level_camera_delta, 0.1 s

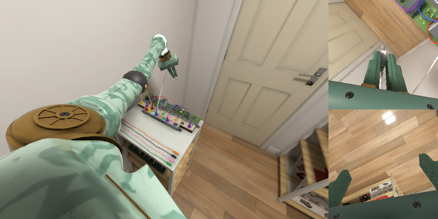R 449 201 -227, 0 100 0, -64 0 77, 110. L 65 342 705, 45 88 14, -89 43 16, 11. Base. Head 50 42. Camera 621, 0 67 74, 100 0 0

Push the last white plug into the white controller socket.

R499500500 L453520517519506507489 B500500500
